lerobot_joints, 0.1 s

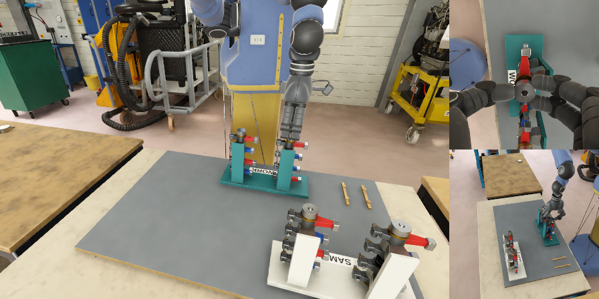R joints 121 17 -123 108 -60 21 -162, 719 -13 206, 0 -1 -100, 94 -35 0, 19, tips 0 -23 158, 15 18 160, -15 19 160. Torso joints 685. Base. Camera 1341 -215 525, -86 0 -51, 1 100 -1
{"j1.pos": 120.7, "j2.pos": 16.8, "j3.pos": -123.3, "j4.pos": 107.5, "j5.pos": -59.7, "j6.pos": 20.7, "j7.pos": -161.6, "grip.pos": 12, "thumb_x.pos": 0.0, "thumb_y.pos": -23.1, "thumb_z.pos": 158.1, "index_x.pos": 15.2, "index_y.pos": 18.1, "index_z.pos": 160.0, "middle_x.pos": -15.2, "middle_y.pos": 18.6, "middle_z.pos": 160.1, "t1.pos": 685.5, "forward.pos": 0.0, "left.pos": 0.0, "turn_left.pos": 0.0}

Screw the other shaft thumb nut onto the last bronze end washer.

{"j1.pos": 120.3, "j2.pos": 16.7, "j3.pos": -123.4, "j4.pos": 107.5, "j5.pos": -59.5, "j6.pos": 20.3, "j7.pos": -161.6, "grip.pos": 3, "thumb_x.pos": 0.0, "thumb_y.pos": -17.9, "thumb_z.pos": 155.9, "index_x.pos": 15.2, "index_y.pos": 13.3, "index_z.pos": 158.0, "middle_x.pos": -15.2, "middle_y.pos": 12.7, "middle_z.pos": 157.2, "t1.pos": 685.5, "forward.pos": 0.0, "left.pos": 0.0, "turn_left.pos": 0.0}
